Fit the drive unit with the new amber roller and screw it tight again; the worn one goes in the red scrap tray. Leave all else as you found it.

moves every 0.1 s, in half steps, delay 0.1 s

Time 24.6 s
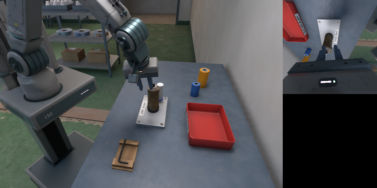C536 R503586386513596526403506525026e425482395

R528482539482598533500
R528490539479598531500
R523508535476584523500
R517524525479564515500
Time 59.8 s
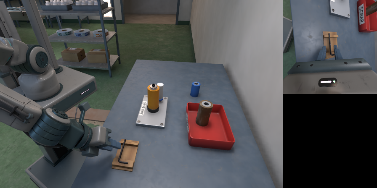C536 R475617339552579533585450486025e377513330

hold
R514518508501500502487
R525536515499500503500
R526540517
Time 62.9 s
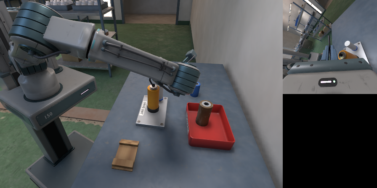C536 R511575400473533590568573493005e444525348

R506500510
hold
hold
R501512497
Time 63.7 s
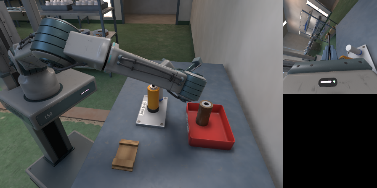C536 R514578403469524592561580499005e449532349

R500508500
R498506497
R497504495
R497504495498500501500
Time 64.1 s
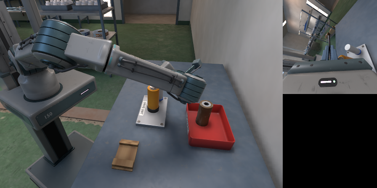C536 R514579403469524592561580499005e449533349

R496504498493498504500
R499510505479492515500
R503518512464488526500
R512524512456504532500
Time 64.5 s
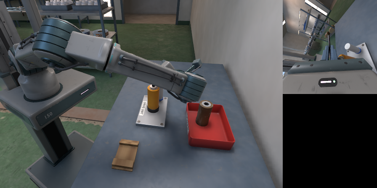C536 R514580403467528590558582496005e450532351

R517526506458522531500
R511518503473516521500
R502512503485496511500
hold
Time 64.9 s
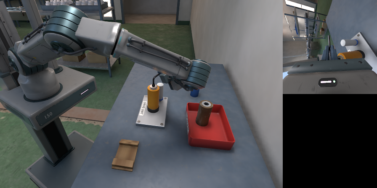C536 R516584406464544582539587470005e455528360

R498500501
hold
R500500500500498500500
hold
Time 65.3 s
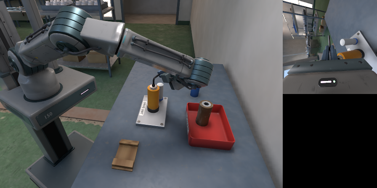C536 R516584406461545581539587470005e455528360

hold
R500500500499500498512
hold
R500500500500500500500
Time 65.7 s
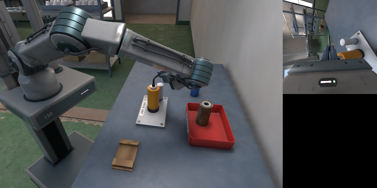C536 R516585406461545580539587470015e456528360

hold
R501498497
R505492485
R511484475496502500500
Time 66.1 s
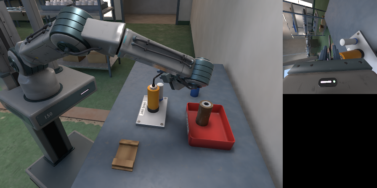C536 R516584406461545580539587470017e456529360

R511478480468514509500
R503474494439530519500
R495474507421544523500
R488482512417552521483
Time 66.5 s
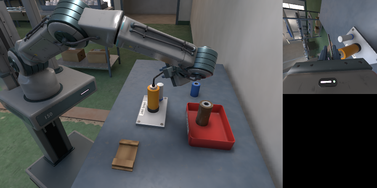C536 R518580403466563570526578443017e452514368

R484488516420560514500
R479494524423566508500
R477506528427570501500
R480520526430572495500
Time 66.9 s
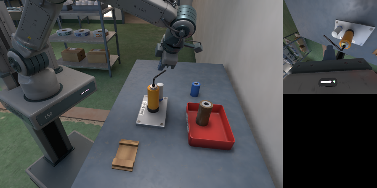C536 R515578406481589542492541409000e443497383

R487546514438568490500
R501562502450558485500
R533550474471536489500
R559520447
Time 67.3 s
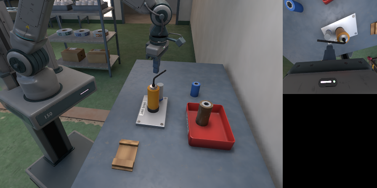C536 R512586409498600505450503413000e435487401

R549504406
R513502384
R455500392
R411498423
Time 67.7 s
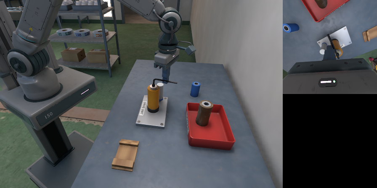C536 R521589393500600500445500417000e441492397

R386498483
R389500540
R429500593
R481500618
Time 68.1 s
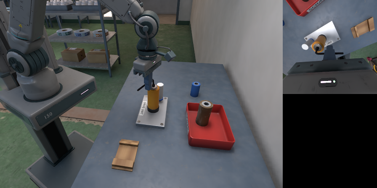C536 R501589387501600500445501417000e427482396

R548500609
R593502575
R615502511
R610502454
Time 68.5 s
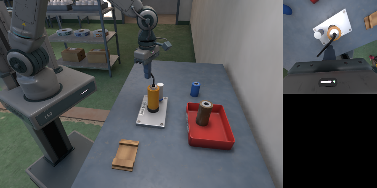C536 R506589407500600500445500416000e431484403

R566500403
R514500381
R447498394
R404498431
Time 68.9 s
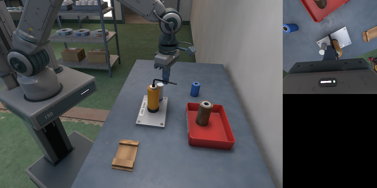C536 R519590389500600500445500416000e439490394

R383498494
R392500549
R438502599
R493500618
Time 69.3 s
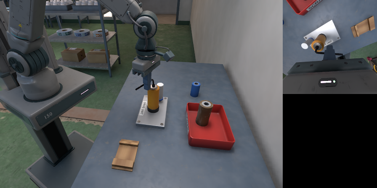C536 R498590390501600500445500416000e424481398

R557500601
R599502562e574542508
R617502501e584554485
R605502446
